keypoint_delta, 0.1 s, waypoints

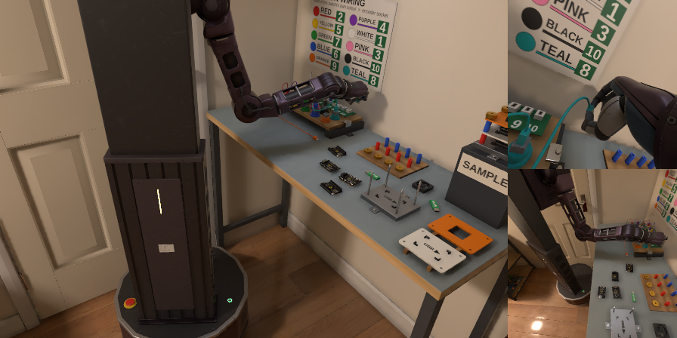R 371 510 1282, 35 82 45, 83 -49 25, 3, tips 15 28 90, 15 48 92, 6 38 53, -9 36 47, -18 35 42. Base. Camera 1446, 0 53 85, 100 -1 0

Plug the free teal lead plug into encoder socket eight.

R535513551425504512419517515t502518490i504484488m500500501r500499500l501498502 B500499500
